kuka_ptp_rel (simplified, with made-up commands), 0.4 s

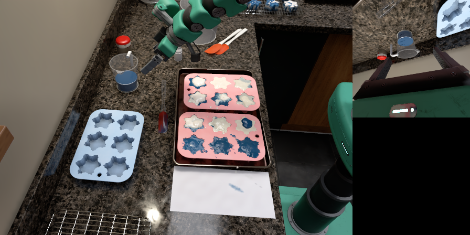R joints -1 12 9 21 -35 7 24, 756 -115 1085, 62 -12 -77, 18 98 0, 110. Torso joints 372. Camera 610 618 1656, 6 -65 -76, -100 -10 0

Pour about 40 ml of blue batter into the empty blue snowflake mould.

PTP_REL {A1 9.74, A2 2.12, A3 -8.69, A4 0.16, A5 2.48, A6 -4.76, A7 9.90}
